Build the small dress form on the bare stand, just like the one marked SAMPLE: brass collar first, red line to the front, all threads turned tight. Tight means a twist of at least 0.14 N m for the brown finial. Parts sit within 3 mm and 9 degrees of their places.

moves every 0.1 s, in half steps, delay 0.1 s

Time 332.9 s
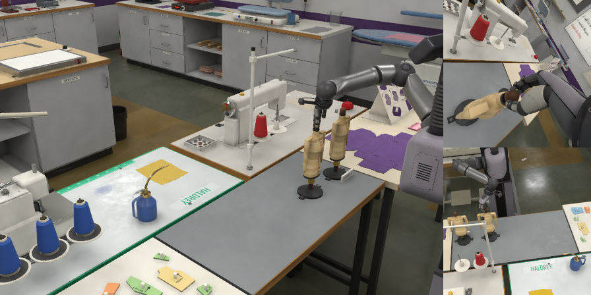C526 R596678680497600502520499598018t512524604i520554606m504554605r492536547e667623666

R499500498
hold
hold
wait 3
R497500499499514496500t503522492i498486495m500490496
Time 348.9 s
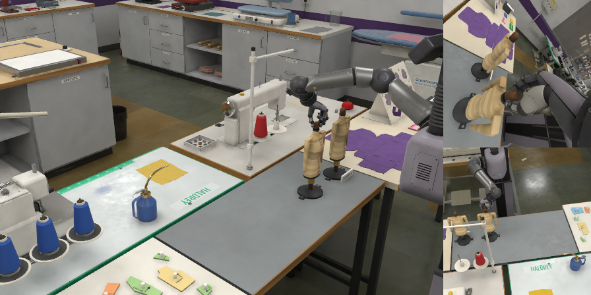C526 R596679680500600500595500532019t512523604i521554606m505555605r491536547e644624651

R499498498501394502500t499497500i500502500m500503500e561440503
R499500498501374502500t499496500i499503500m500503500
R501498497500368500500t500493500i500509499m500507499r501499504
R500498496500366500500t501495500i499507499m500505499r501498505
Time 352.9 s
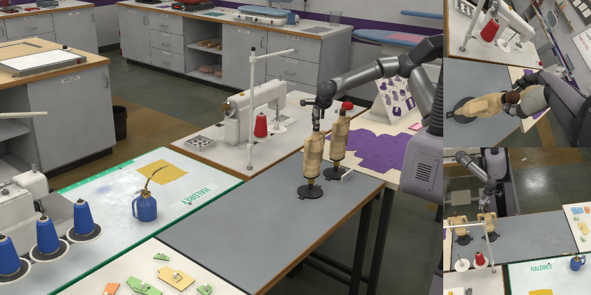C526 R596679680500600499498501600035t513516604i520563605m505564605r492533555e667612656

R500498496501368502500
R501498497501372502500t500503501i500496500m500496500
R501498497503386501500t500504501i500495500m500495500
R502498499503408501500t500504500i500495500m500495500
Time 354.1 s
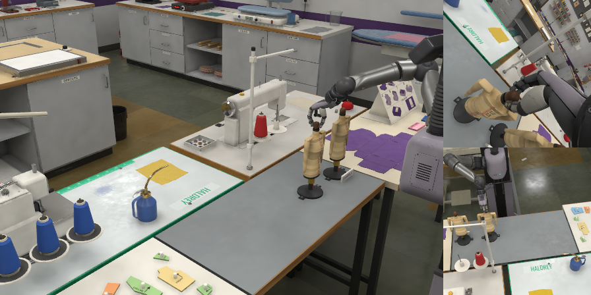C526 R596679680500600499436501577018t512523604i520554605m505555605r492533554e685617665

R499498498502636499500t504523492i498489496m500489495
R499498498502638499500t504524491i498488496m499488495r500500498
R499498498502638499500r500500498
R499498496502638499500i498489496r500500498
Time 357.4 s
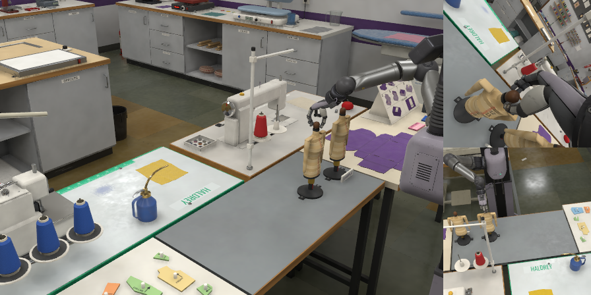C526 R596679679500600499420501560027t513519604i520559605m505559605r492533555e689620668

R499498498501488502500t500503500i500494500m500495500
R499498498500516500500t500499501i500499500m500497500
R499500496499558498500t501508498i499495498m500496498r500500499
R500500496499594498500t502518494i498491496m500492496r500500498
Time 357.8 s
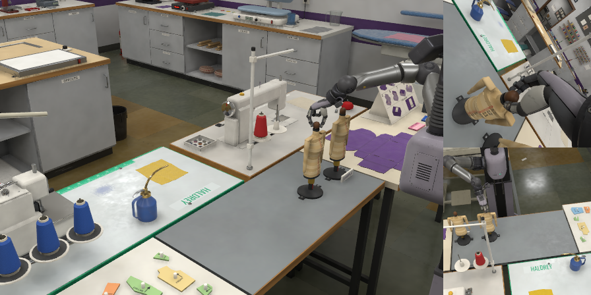C526 R596679680499600500413500549022t513520605i521554606m505555606r492533555e691623670

R500500496500620500500t502522492i498489496m500490495r500500497
R500498496503632501500t503522492i498489496m500489495
R499498498503636501500t503522492i498488496r500500498
R499498498502638499500m499488495r500500498
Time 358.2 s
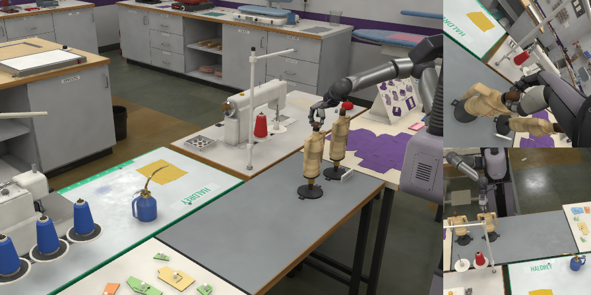C526 R596679680500600499451501587018t512524604i520553605m505555605r492534553e681615663

R499498496502638499500r500500498
R499498496502638499500t504522492r500500498
R499498496502636499500
R499498496502636499500r500501498
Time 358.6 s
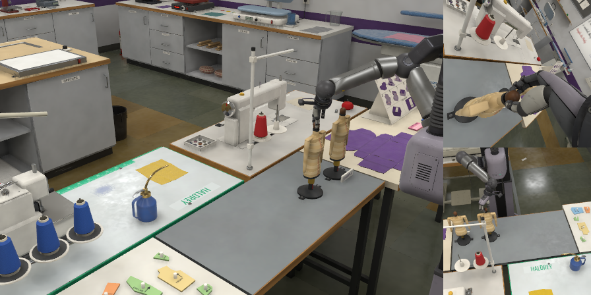C526 R596679680500600499524501597017t512523604i521553605m505554605r492534550e663612655

R498498494500636500500
R498498494500630500500t503517495i498492498m500492497
R498498494500602500500t501506499i499497499m500497499r500499501
Rt500499500i500501500m500501500
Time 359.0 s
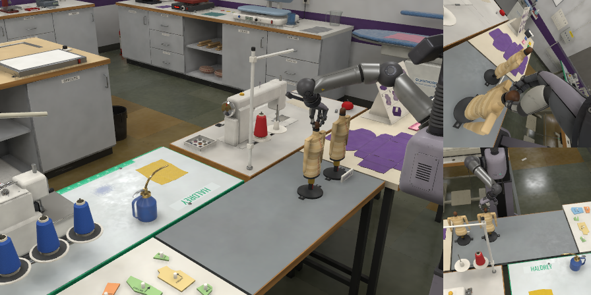C526 R596679680500600500583500556018t512524604i521553605m505555605r492535548e649620651

R498498494500496500500t500497500i500501500m500501500e497494493
R500498496500438500500t500496500i500502500m500502500
R500498496500396500500t500495500i500503500m500503500
R501498497500376500500t501494500i500507499m500506499r500500503
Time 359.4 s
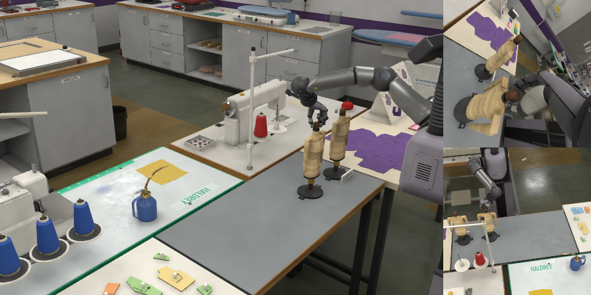C526 R596679680500600500590500544023t512521604i521556606m505558606r492533550e646622650

R501498497500370500500i499507499r500500504
R501498497500368500500i499505500m501503500r500500504
R500496496502366499500i499501501r500500503
R500496494503366501500t500500501
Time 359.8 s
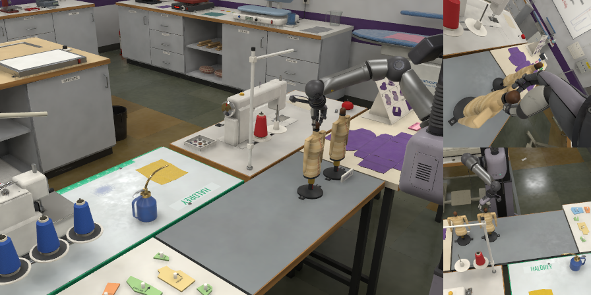C526 R596679680500600499534501594035t512516604i520564605m505563605r492533554e662612654

R500498496501368502500i500499500
R500498496501368502500
R500498496500368500500r500501501
R501498497503370501500t500505500i500496500m500496500
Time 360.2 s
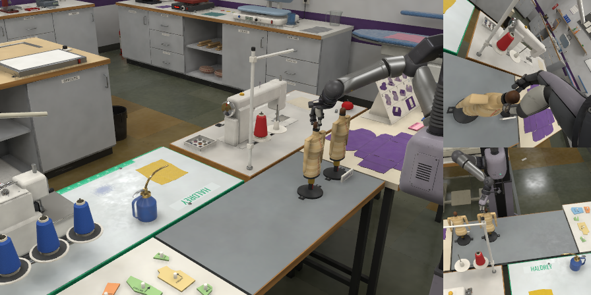C526 R596679680500600499472501596035t512516605i520563605m506563605r492533555e675612660

R501498497503386501500t500506500i500495500m500495500
R502498499503408501500t500506500i500495500m500495500
R499498498501434502500t500506500i500495500m500495500
R499498498501460502500t500505500i500495500m500495500
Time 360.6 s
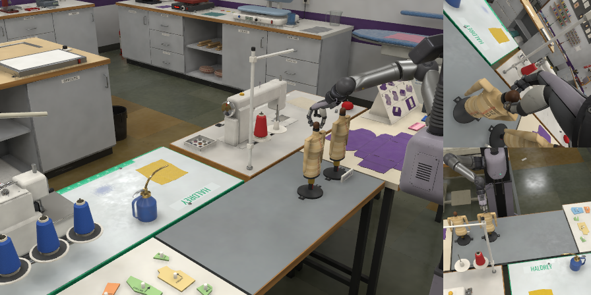C526 R596679680500600500420500560025t512521605i520558605m506559605r492534556e689620668

R499498498500488500500t500500499i500495500m500495500
R499498498500516500500t500502499i500499500m500499500
R499498498499558498500t500512497i499496499m500495498r500500499
R499498496500594500500t501522493i499492497m499492496r500500497
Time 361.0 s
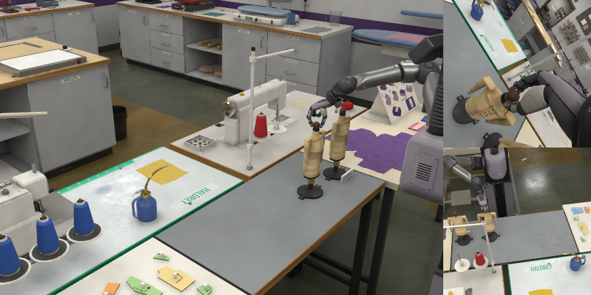C526 R596679680500600500413500549021t513521605i520555606m506556606r492534556e691622670

R499498496500620500500t503528490i498488496m499488495
R499498498502630499500m499487494
R499498498503636501500t504525490i498488496r500500498
R499498498503638501500r500500498
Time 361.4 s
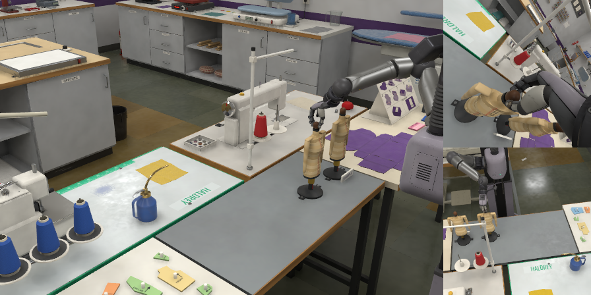C526 R596679679500600499451501587018t511525604i520554605m505556605r492534553e681614663

R499498498503638501500r500500498
R499498498502636499500
R499498498502636499500r500500498
R499498498500636500500
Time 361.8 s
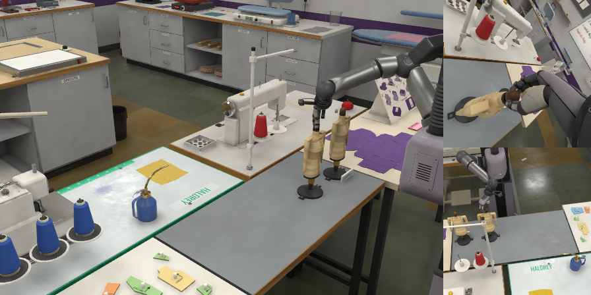C526 R596679680500600499524501597017t512525604i520554605m505555605r492534551e663612654

R499498498500636500500
R499498496500630500500t504525490r500501498
R500498496500594500500
R500498496500554500500
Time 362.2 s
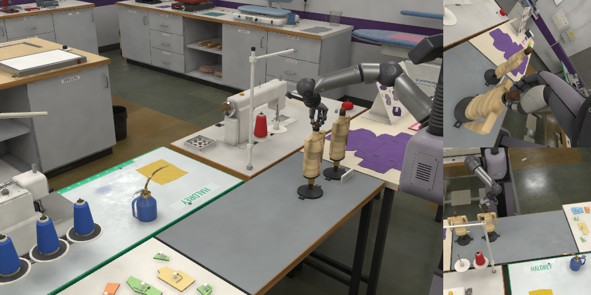C526 R596679680499600500583501556017t511525604i520554605m505556605r492534549e649620651

hold
Rt504521492i498489496m500489495r499501499
Rt504522492
Rt504522492
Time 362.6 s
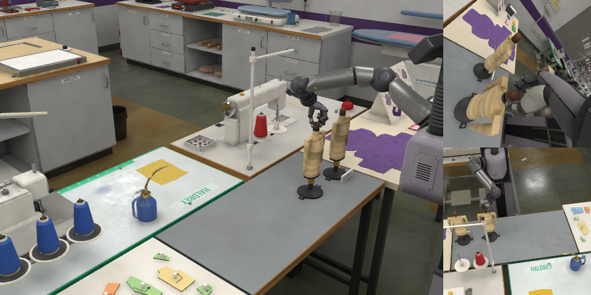C526 R596679680499600500594501535017t512525604i520554605m505556605r492535547e645624651

R500498496500502500500t503517495i498491498m500491497
R500498494500508500500t501506498i499497499m500497499
Rt500499500i500501500m500501500
R500498496502474499500t499498500i500502500m500502500e508480493
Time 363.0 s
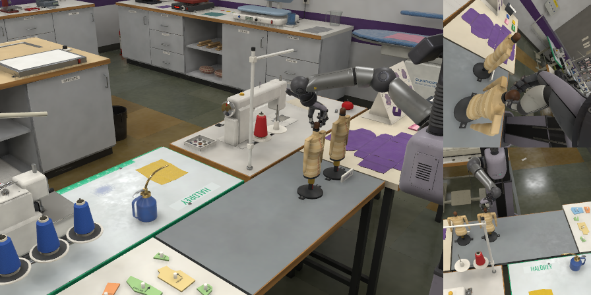C526 R596679680500600500594501534019t513524604i520555605m505556605r491536547e645624651

R500498496502430499500t499497500i500503500m500503500
R500496496502394499500t500496500i500503500m500504500
R501496497500376500500t500493500i500506500m500507500r501499504
R501496497500370500500m500504500r501498505
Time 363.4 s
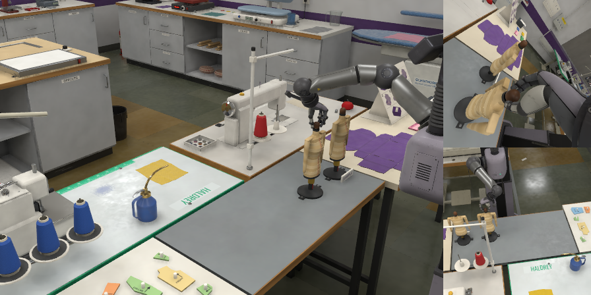C526 R596679680500600500577500564027t512520604i520559606m505560605r491536547e651617650

R501498497500368500500i500503500r500498506
R500498496500368500500m500499500r500499505
R500498496502368499500
R500496496502368499500r500500502
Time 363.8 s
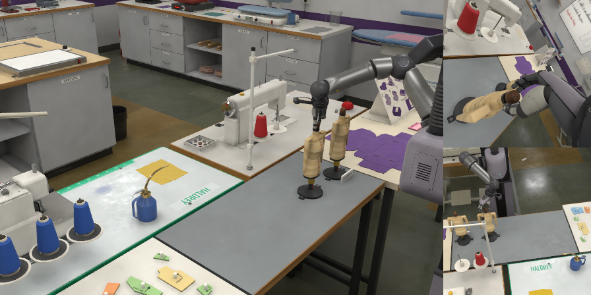C526 R596679680500600499517500599035t512516604i520563606m505563605r492534554e667611656

R500496496500368500500
R500498496500368500500
R501498497501370502500t500504500i500495500m500496500
R501498497501386502500t501505500i500494500m500495500
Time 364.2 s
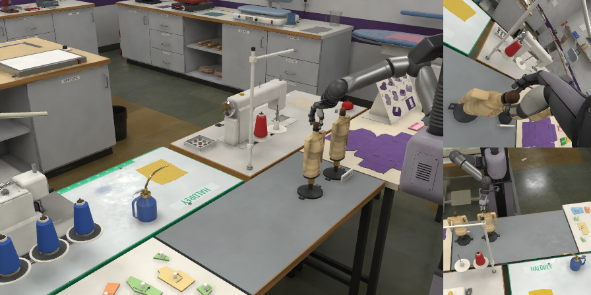C526 R596679679501600499448501585035t512516604i520563606m505563605r492534555e683616664

R502498499503406503500i500494500m500495500
R500498500503434501500t500504500i500494500m500495500
R499498498501460502500t500504500i500494500m500495500
R499498498500488500500t500504500i500494500m500495500
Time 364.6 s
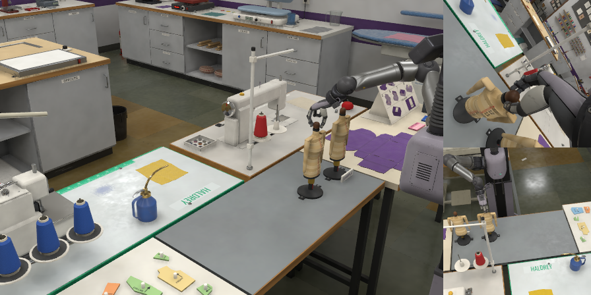C526 R596679680500600500415500553024t513520604i520557606m505557605r492534555e690621669

R499498498500516500500t500501499i499498499m500499499
R500500496500558500500t501510498i499494498m500496498r500500499
R500500496500594500500t502520494i498490496m500491496r500500497
R499498496500620500500t503525491i498487495m500488495
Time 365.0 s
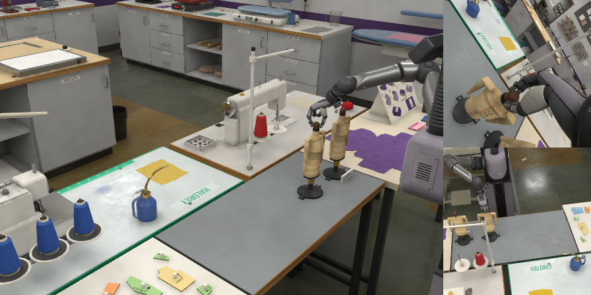C526 R596679680500600500420500560020t512522604i520554605m505555605r492534555e688619667

R499498498502632499500
R499498498502636499500t503523491i498486495m499486494r500500498
R499498498503638501500r500500498
R499498496503638501500i497487496r500500498
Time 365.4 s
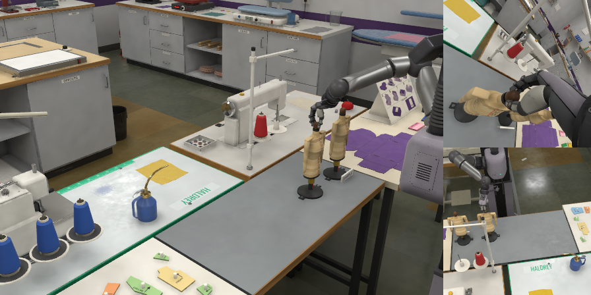C526 R596679680500600499477501597017t512524604i521553605m505555605r492534551e672612658

R500498496502638499500t504524491m500487495r500500498
R500498496502636499500
R500498496502636499500t505524491m500488495r500501498
R500498494502636499500
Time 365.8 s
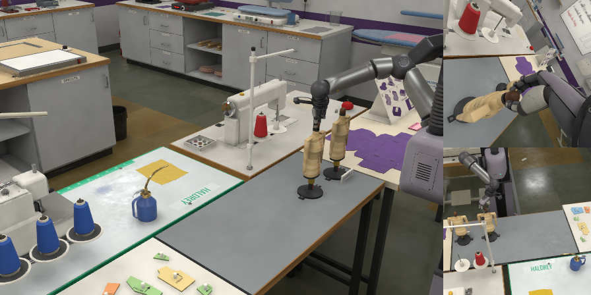C526 R596679680500600500550500587018t512523604i520553605m505554605r492534549e655615652

R498498494500630500500t503519494i498490497m500490496
R498498494500602500500t501506499i499496499m500497499r500499500
Rt499499500i500501500m500501500r500499501
R500498494500496500500t500498500i500502500m500502500e499494492
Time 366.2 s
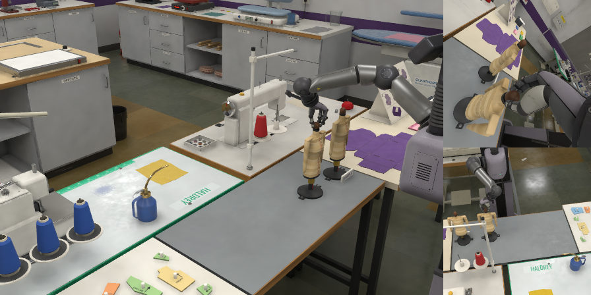C526 R596679680500600500590500543018t512523604i520554606m505555605r492535548e646622650

R500498494500438500500t500496500i500502500m500502500
R500498496500396500500t500495500i500503500m500503500
R501498497500376500500t500493500i499508499m500507499r500500503
R501498497500368500500t501495500i499508499r500500504
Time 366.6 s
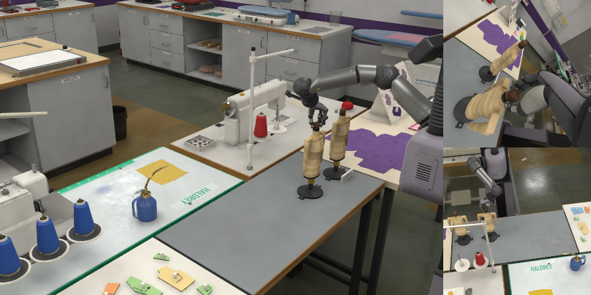C526 R596679680500600500583500556026t511520604i521558606m505559606r492534549e648619650

R501496497502368499500i499505499m500503499r500500505
R500496496502368499500t501499500i500501500m501500500
R500496496501368502500i500499500r500500502
R500498494500366500500r500500501
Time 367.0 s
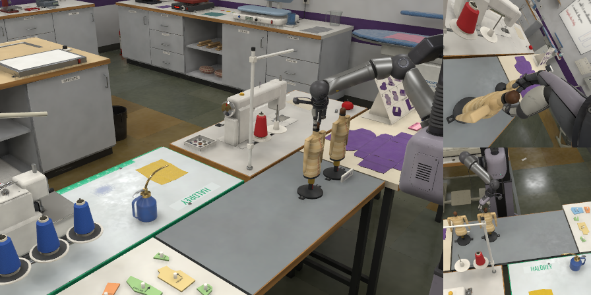C526 R596679680501600500517500599036t512515604i520564605m505564605r492534554e666611655

R500498496500366500500i500499500r500500501
R500498496501368502500
R501498497501370502500t500504500i500497500m500496500
R501498497501386502500t500505500i500496500
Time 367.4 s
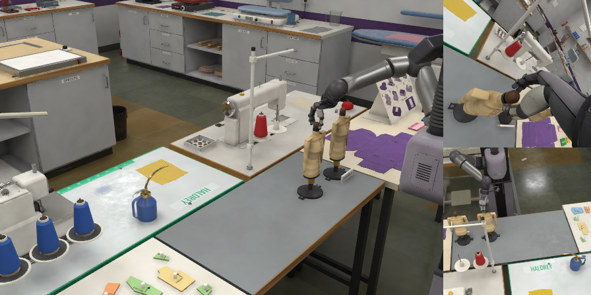C526 R596679679501600499448501585035t512515604i520563605m506563605r492534555e683616664

R502498499503408501500i500496500m500496500
R500498500503434501500t500504500i500496500m500496500
R497498499503460501500t500503500i500496500m500496500
R499498498501488502500t500503500i500496500m500496500
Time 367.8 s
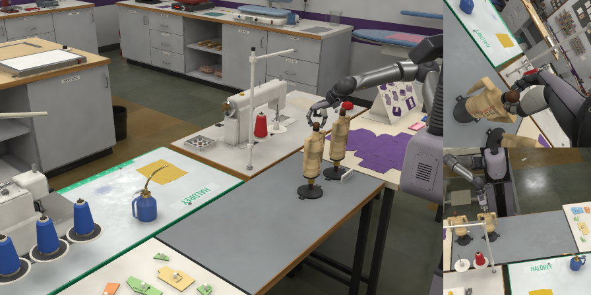C526 R596679679500600500413500550025t513520604i520558605m506558605r492534555e691622669

R499498498500518500500t500504500i500496500m500496500
R499498496500558500500t500499500i500496500m499500500
R499500496499594498500t500503499i500499499m499498499
R499500496500618500500t501513496i499495498m499493497r500500498
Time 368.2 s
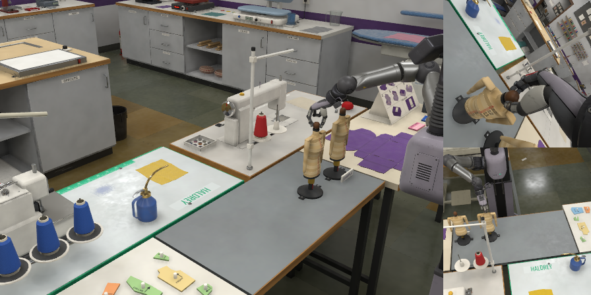C526 R596679679500600500420500560022t512521605i520555605m505556605r492534555e687618667

R501498497500630500500t502522493i498491497m500489496
R501498497503636501500t503523492i498489497m500487495r500500497
R499496498503638501500
R499498498503638501500i499489496r500500498
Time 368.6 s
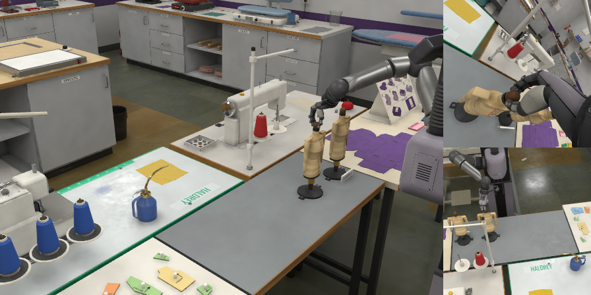C526 R596679679500600499477501597018t513524604i520554605m505555605r492534553e672612658

R500498496502638499500t502522492r500500498
R500498496502636499500r500500498
R500498496502636499500
R500498496502636499500i498490497r500500498
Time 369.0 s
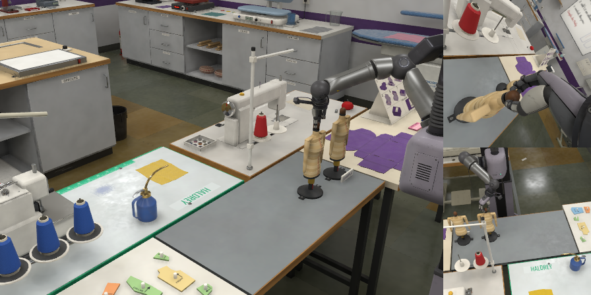C526 R596679680500600499542501591018t512524604i521553604m505555605r492534551e659613653

R500498494500628500500
R500498494500594500500
R500498494500554500500t503522492r500501498
hold
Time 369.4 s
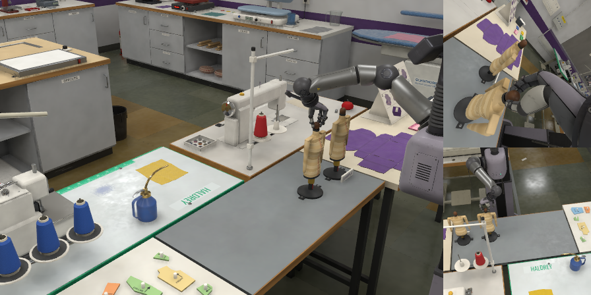C526 R596679680500600500590500544018t512524604i521554605m505555605r492534549e646622650

hold
hold
Rr500501499
R500498496500500500500
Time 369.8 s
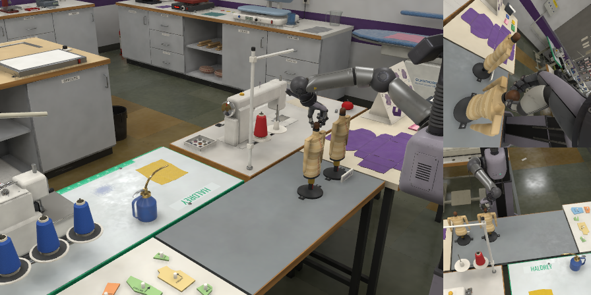C526 R596679680500600500594500534018t513524604i521554605m505555605r492535547e645624650

hold
hold
hold
R500498494500504500500t502519494i498491497m499489496
Rt501508498i499496499m500495499
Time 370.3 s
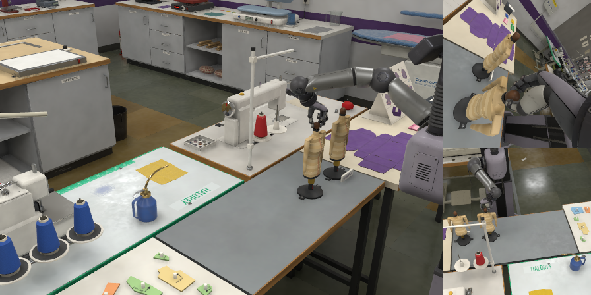C526 R596679680500600500595500533018t513524604i521554605m505555605r492536546e644624650

R500498494500472500500t500499500i500501500m500501500
R500498494500428500500t499498500i500502500m500502500
R500498494500392500500t499497500i500503500m500503500
R500496496501374502500t499496500i500503500m500504500
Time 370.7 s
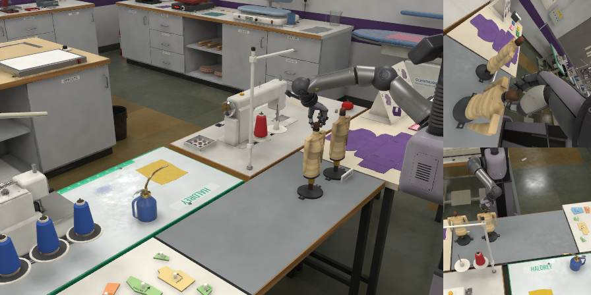C526 R596679679500600500587500549022t514522604i521557605m505557605r492536546e646622650

R499496498501368502500t499494500i500505500m500506500r500499503
R499496498500366500500i499505500m500504500r500498505
R500498496502366499500r500498507
R500498496502366499500
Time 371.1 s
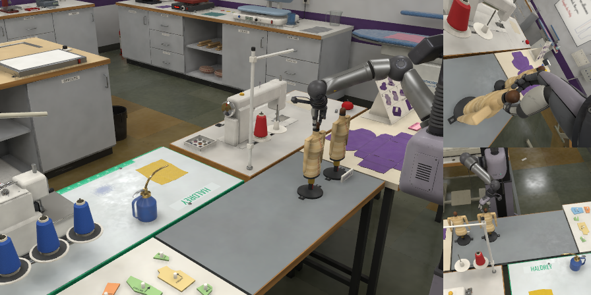C526 R596679680500600500534500594033t512517604i521562605m505563606r492534550e659614653

R500498496501366502500r500500504
R500498496500368500500
R500498496500368500500
R501496497501370502500t500504501i500496500m500495500r500500501
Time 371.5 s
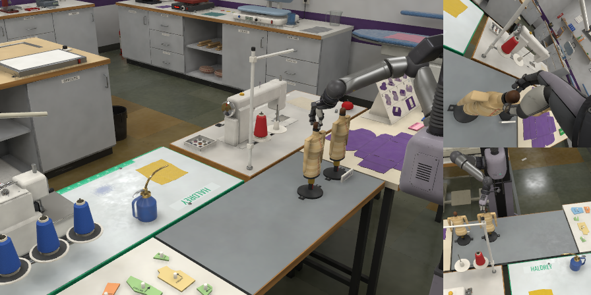C526 R596679679501600499463501593034t512516604i520563605m505563606r492534555e676613661

R501496497501386502500i500495500
R502498499503408503500t500504500i500495500m500494500
R500498500503434501500t500506500i500495500m500494500
R499498498503460501500t500506500i500495500m500494500
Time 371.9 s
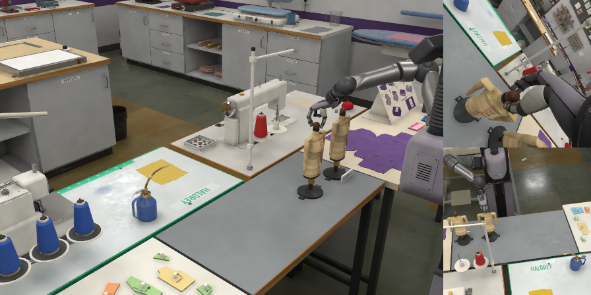C526 R596679679500600500415500553024t513521605i520558605m505557606r492534556e690622669

R499498498500488500500i500495500m500500499
R499498496500516500500t500500499i500495500
R499500496500558500500t500507498i499498499m500495498
R499500496500594500500t501517495i499493498m500489497r500500498
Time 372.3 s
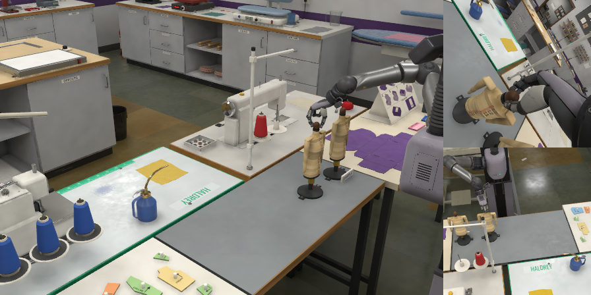C526 R596679679500600500416500555021t512522605i520555606m505557605r492534556e690622669

R499500496500620500500t502520494i498492497m500488497
R499498498500630500500t503520494m499488496r500500497
R499498498502636499500t504522493i498491497m499486495
R501498497502638499500t504524491i499489496m499485494r500500498
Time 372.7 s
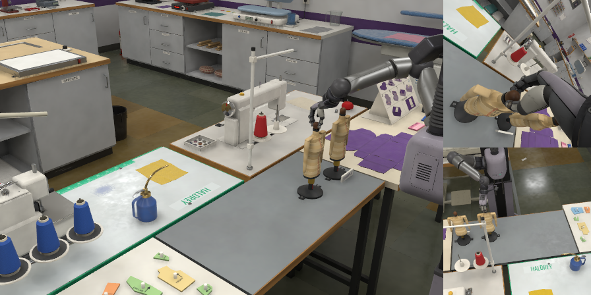C526 R596679679500600499459501591018t512524604i520554605m505556606r492534553e681615663

R500498496502638499500t504525490r500500498
R500498496502638499500i498489496r500500498
R500498494502638499500r500500498
R498500494502636499500
